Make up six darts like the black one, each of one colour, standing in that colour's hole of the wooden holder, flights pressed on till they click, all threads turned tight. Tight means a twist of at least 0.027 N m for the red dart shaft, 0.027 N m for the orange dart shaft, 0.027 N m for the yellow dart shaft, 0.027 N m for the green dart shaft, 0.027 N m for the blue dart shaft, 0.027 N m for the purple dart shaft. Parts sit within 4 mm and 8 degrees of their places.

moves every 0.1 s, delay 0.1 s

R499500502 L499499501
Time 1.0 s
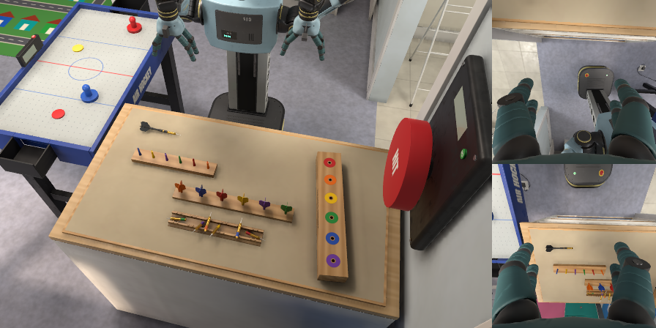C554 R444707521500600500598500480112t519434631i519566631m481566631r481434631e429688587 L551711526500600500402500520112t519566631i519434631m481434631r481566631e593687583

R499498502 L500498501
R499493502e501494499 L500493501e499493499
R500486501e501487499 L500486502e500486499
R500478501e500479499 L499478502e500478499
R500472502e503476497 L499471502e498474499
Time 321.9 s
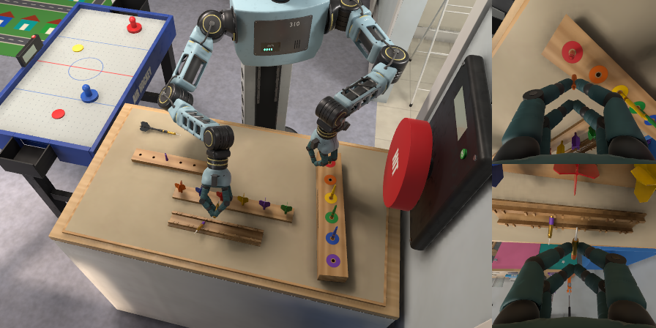C554 R479754399494579439599499489003t519492630i519511631m481505630r481495630e443735494 L562752443501600500554500416000t519508630i519492631m481494630r481504630e615701498

R532489549497475492500
R540488559496468491500e467503531
R547489563494465490500
R552491564492463489500
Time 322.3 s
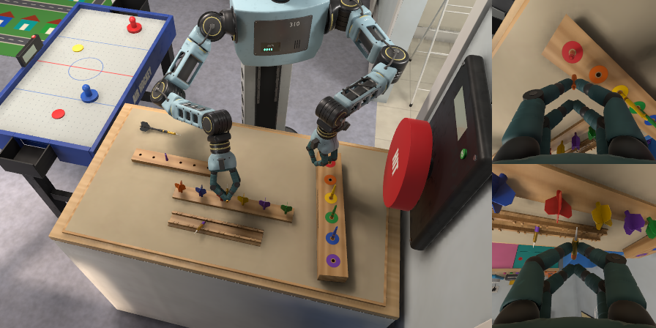C554 R489751413515576437599492514003t519492630i519511631m481505630r481495630e434737502 L562752443501600500554500416000t519508630i519492630m481494630r481504630e615701498

R555493564490463488500
R557495563488464487500
R558497561486465487500
R560499559484466486500
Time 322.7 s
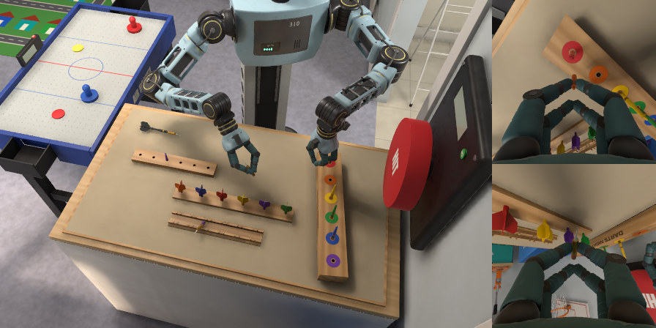C554 R508748434550565443583485554003t519492630i519511631m481505630r481495630e426737513 L562752443501600500554500416000t519508630i519492630m481494630r481504630e615701498

R561501557482466485500
R563503555481468484500e505513513
R563505552480470483500e510515506
R562507548479473483500
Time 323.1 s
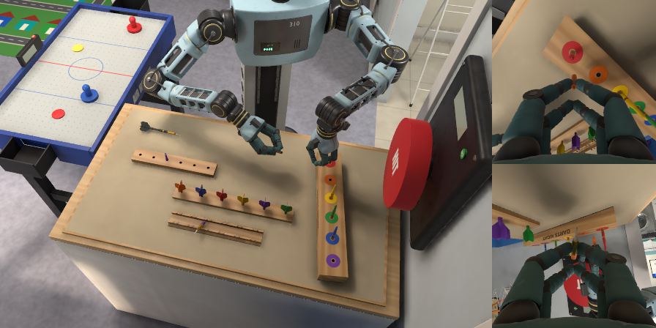C554 R529748453579545457553488584003t519492630i519511631m481505630r481495630e425741520 L562751443501600500554500416000t519508630i519492630m481494630r481504630e614701498

R559509542480476483500 Lt500487494i500523487
R549508532483481486500t499515493i500474486
R536507523488487489500
R521504513493493494500
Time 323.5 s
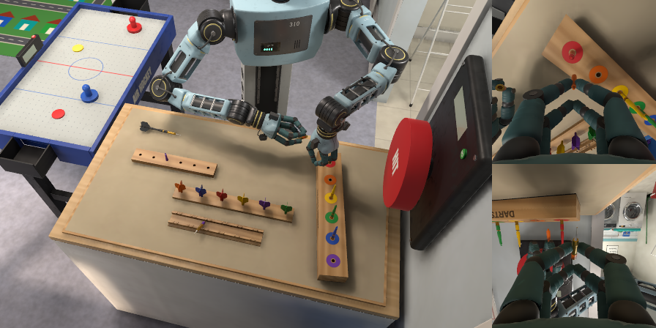C554 R550751468595520475525502597003t519492631i519511631m481505630r481495630e431747520 L562752443501600500554500416000t519508630i519492631m481494630r481504630e614701498

hold
hold
hold
hold
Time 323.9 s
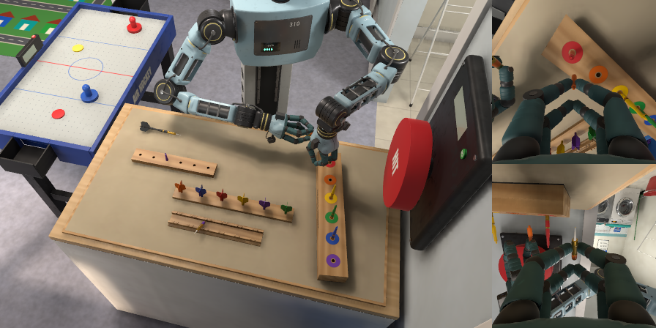C554 R555752471597514480519507598003t518492631i519510631m481505630r481495630e434749518 L562752443501600500554500416000t519508630i519492631m481494630r481504630e614701498

L502495503500492501500
L503490506501483502500
L506483510501467504500
L508480513502454506500
